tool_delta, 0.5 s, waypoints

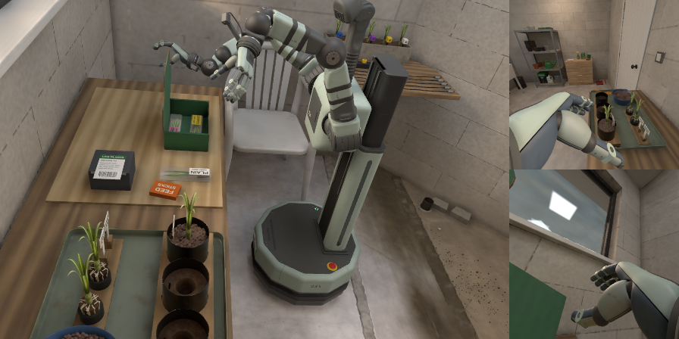R -287 697 1529, -92 34 -21, -40 -77 49, 56, tips 13 5 104, 17 74 106, 3 73 105, -10 74 102. L -24 489 944, -66 69 -31, -42 1 91, 81, tips 13 10 103, 18 -89 104, 3 -89 105, -11 -90 102. Base. Camera 903, 8 62 78, 99 -13 0

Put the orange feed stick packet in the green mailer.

R500499501500500500499t500500500i500500500m500500501r500500500 L408550718478458543500t500500500
